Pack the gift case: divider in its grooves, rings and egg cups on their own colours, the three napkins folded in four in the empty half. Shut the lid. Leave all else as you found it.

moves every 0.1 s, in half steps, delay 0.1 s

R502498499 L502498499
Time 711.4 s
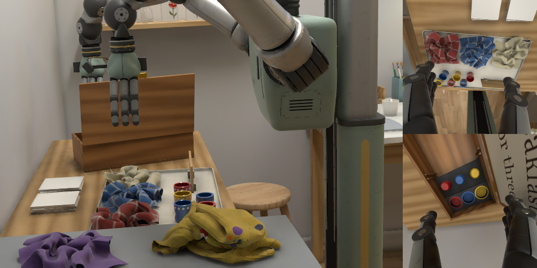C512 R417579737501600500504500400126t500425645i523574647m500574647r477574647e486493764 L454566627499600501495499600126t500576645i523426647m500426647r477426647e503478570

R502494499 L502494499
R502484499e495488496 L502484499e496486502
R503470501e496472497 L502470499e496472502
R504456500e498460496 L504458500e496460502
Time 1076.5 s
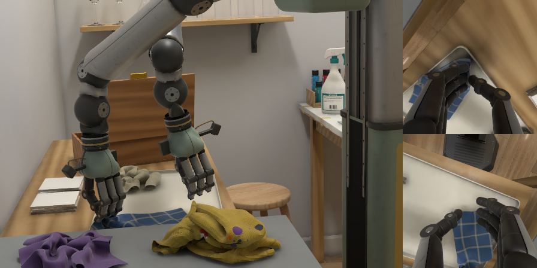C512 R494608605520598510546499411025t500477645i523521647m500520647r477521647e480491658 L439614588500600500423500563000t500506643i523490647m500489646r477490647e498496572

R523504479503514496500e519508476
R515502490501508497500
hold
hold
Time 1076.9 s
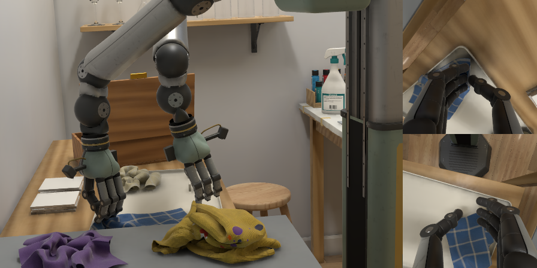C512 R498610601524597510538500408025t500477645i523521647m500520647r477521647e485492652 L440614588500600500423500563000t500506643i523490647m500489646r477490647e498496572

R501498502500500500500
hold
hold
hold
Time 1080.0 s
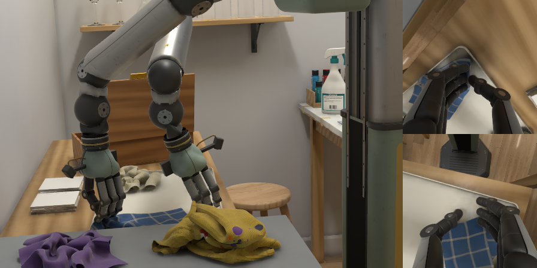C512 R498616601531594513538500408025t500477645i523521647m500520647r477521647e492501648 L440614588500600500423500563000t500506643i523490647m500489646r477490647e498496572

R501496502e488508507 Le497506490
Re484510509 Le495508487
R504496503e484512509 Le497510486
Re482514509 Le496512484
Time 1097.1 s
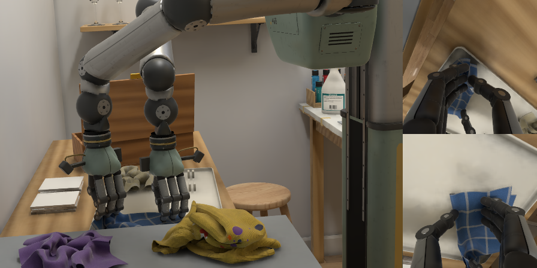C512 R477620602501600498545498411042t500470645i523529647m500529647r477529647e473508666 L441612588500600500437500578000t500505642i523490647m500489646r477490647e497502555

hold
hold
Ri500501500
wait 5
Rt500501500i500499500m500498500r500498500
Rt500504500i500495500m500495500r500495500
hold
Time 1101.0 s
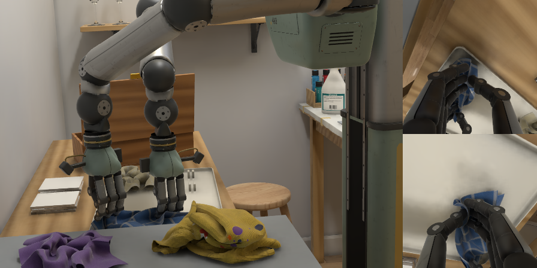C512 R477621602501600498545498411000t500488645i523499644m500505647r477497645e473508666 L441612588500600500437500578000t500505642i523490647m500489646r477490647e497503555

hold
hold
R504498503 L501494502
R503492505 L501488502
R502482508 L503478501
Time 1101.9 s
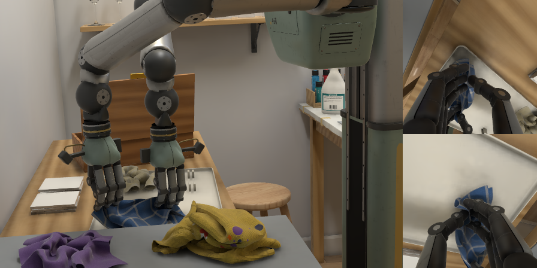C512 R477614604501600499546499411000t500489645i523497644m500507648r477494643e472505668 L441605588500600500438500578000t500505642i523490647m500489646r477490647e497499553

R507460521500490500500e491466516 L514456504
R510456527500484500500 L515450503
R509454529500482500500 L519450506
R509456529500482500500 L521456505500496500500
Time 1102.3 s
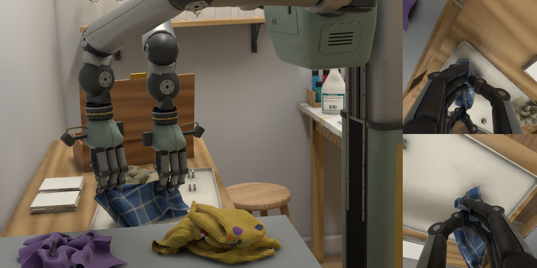C512 R479606609500600499554499416000t500489645i523497644m500507648r477494643e470497672 L444596588500600500437500578000t500505642i523490647m500489646r477490647e499493550

R509462529502482499500 L522466504500492500500
R510472527502480499500 L524476503500486500500
R508482523500478500500 L529486503499482498500
R508488523500478500500 L530490502499480498500
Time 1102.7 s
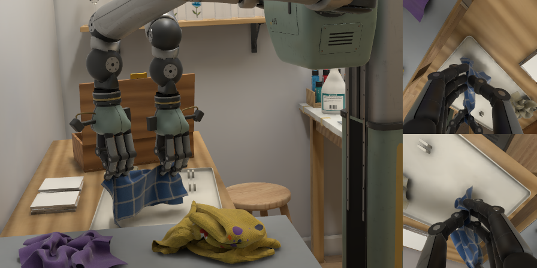C512 R480599615500600500565500424000t500490645i523497644m500507648r477494643e468491678 L448590589500600500432500573000t500505642i523490647m500489646r477490647e501489546

R508490523500478500500 L531492504500480500500
R508492523500478500500 L531492504500478500500
R506492524500478500500 L529492503500478500500
R508492523502478499500e499482512 L530492505500480500500e507488492
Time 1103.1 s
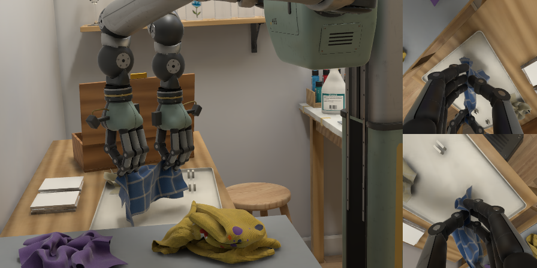C512 R481597619500600499577499436000t500490645i523497644m500507648r477494643e468488682 L455588589500600500421500561000t500505642i523490647m500489646r477490647e503489542

R508492523503478501500 L531492504500480500500e505478497
R508492523501478502500 L531492504500478500500e506484494
R507492521500478500500 L533494503500478500500
R508494519500478500500 L536496503500480500500
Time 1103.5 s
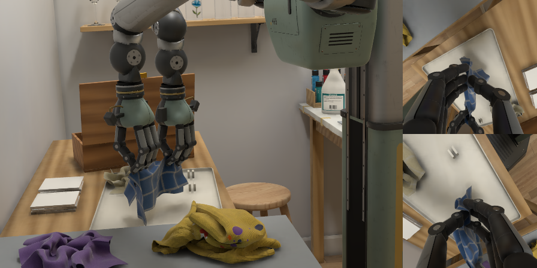C512 R483595624500600500587500450000t500490645i523497644m500507648r477494643e468484685 L461587590500600500412500548000t500505642i523490647m500489646r477490647e505485539

R511496517500478500500 L539498504500480500500
R512496514500478500500 L540498506500478500500
R511498512500478500500 L540496506500478500500
R511498512500478500500 L541498505499480498500e507492492
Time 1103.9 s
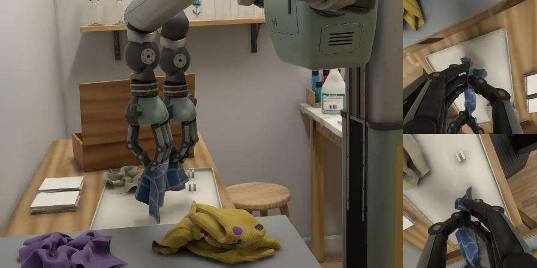C512 R484594627500600500594500465000t500490645i523497644m500507648r477494643e467483687 L469586591500600500406500533000t500505642i523490647m500489646r477490647e508486535

R513498511500478500500 L541500505499480498500e506482494
R513498511500478500500 L540498506500478500500e506488494
R513498511500478500500 L540498506500478500500
R511498512500478500500 L539498504500480500500
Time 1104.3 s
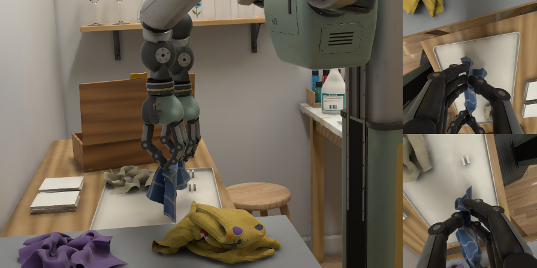C512 R487594630500600500598500482000t500490645i523497644m500507648r477493643e468481688 L477586591500600500401500517000t500505642i523490647m500489646r477490647e509484533

R511498512500478500500 L539498504500480500500
R511498512500478500500 L540498506500480500500
R511498512500480500500 L539498504500480500500
R510498510500484500500 L531498504499484498500
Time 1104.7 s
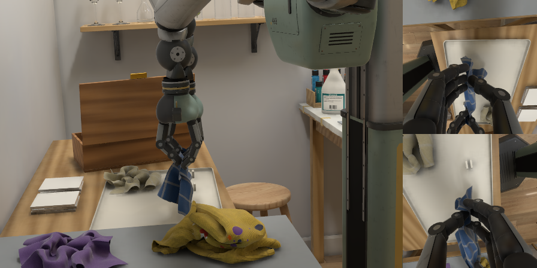C512 R489594632501600500600499498000t500490645i523497644m500507648r477493643e468480689 L486586592500600500400500502000t500505642i523490647m500489646r477490647e511485531

R508498507500490500500 L520500503499490498500
L511500503
hold
hold
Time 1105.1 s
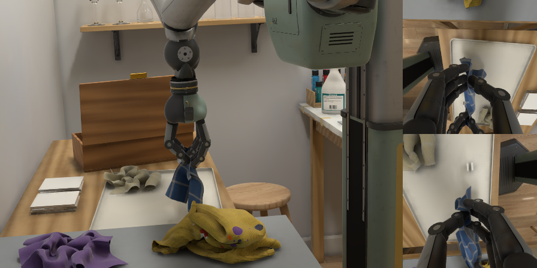C512 R490594633501600500600499504000t500490645i523497644m500507648r477493643e468480690 L489587593501600500400501496000t500505642i523490647m500489646r477490647e512485530

hold
hold
hold
R503500501
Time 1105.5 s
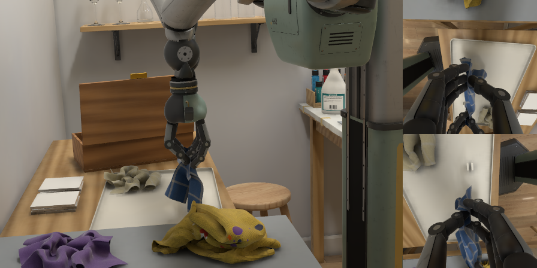C512 R490594633501600500600499504000t500490645i523497644m500507648r477493643e468480690 L489586593501600500400501496000t500505642i523490647m500489646r477490647e512485530

hold
hold
hold
hold
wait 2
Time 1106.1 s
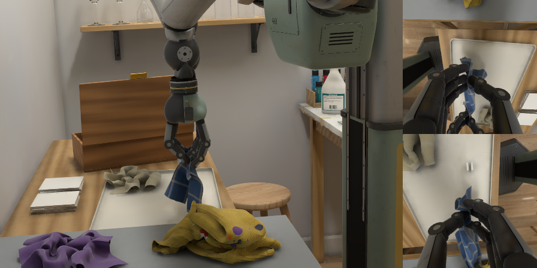C512 R490594633501600500600499504000t500490645i523497644m500507648r477493643e468480689 L489586593501600500400501496000t500505642i523490647m500489646r477490647e512485530

hold
R510500502501498497500 L512498501499500498500
R522500502501498493500 L522498502501500493500
R538498502500500487500 L536498503501500486500e498486505
R548498506500500479500 L549498503500500479500e495476512
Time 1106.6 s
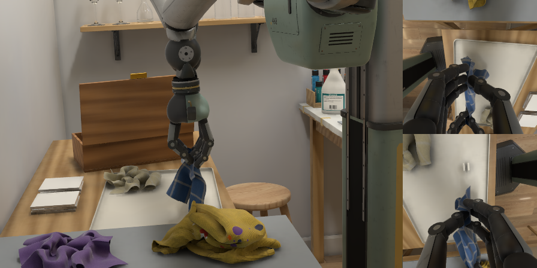C512 R493594633504600500600495505000t500490645i523497644m500507648r477493643e468480689 L492586593504600500400504496000t500505642i523490647m500489646r477490647e512486530

R554500507501500477500 L555498505499500478500e495486507
R554500507501500477500 L555498505501498477500e497500504
R550500505500500479500 L551500502502500478500
R545502503500500479500 L547502502500500479500
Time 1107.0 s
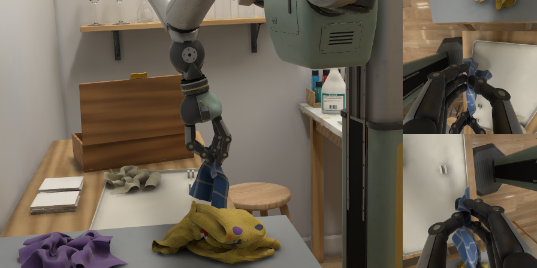C512 R504594634521598501598479505000t500490644i523497644m500507648r477493643e467484692 L504586593521598501402521495000t500505642i523490647m500489646r477490647e511483531

R542506502500500479500 L542504502500500479500
R536506503501500481500e497518504 L536504503500500479500
R534506504501500481500e499520503 L534504504501500481500
R534506504501500481500e499520503 L536506503501500481500
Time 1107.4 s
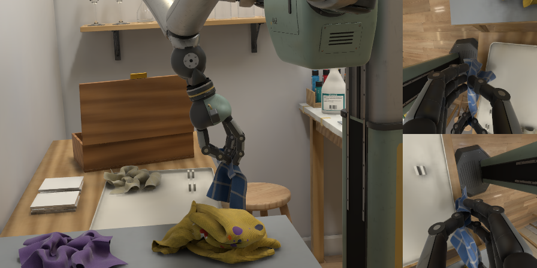C512 R513595634535594501594465505000t500491644i523497644m500508649r477493643e466488693 L512587594535594502406535496000t500505642i523490647m500489646r477490647e511485531

R536506503501500481500 L535506502500500479500
R533506503501500481500 L532504501499500482500
R526504502499500485500 L526504502500500487500
R517502502500500491500 L520502503502500490500
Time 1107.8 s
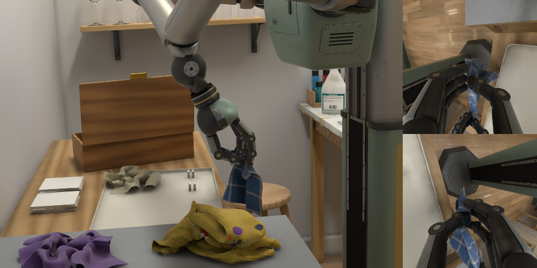C512 R520597635547588502588452504000t500491644i523497644m500508649r477493643e465493694 L520589594547588502412547496000t500505642i523490647m500489646r477490647e509489532

R510500502500500496500
hold
hold
hold
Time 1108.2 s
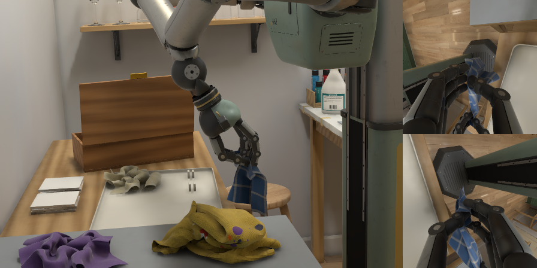C512 R522597635550586502586450505000t500491644i523497644m500508649r477493643e465495694 L521589594550587503413550496000t500505642i523490647m500489646r477490647e509490533

hold
hold
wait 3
R489496501500500504500 L487496500499500503500
R471494502500500509500 L468494499498500510500
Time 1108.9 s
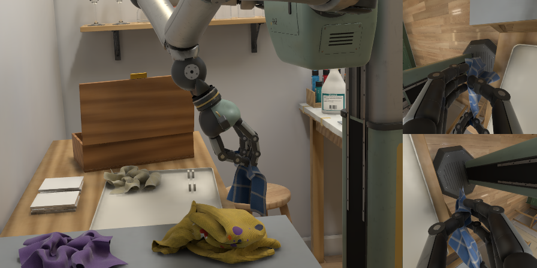C512 R522597635550587502587450504000t500491644i523497644m500508649r477493643e465495694 L521589594550587503413550496000t500505642i523490647m500489646r477490647e509490533

R450490500500500513500 L445490500500500516500
R433488497500500516500 L428488498499500519500e496474509
R424486498499500519500 L418488496498500522500e494472514
R422488499498500522500 L417488497499500523500e496476514
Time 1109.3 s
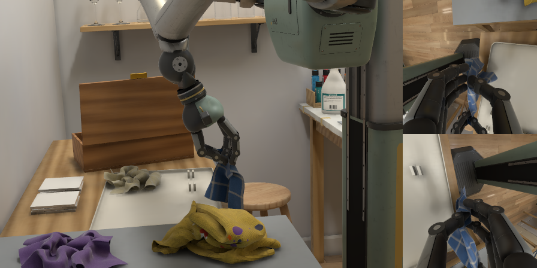C512 R509595634541591502591459504000t500491644i523497644m500508649r477493643e466490695 L507587593539592502408539496000t500505642i523490647m500489646r477490647e509486534

R421488497499500523500 L415488498499500523500
R421490497500500521500 L414490496498500522500
R419492498500500521500 L414496496500500521500
R419496498499500519500e505476493 L415498498499500519500
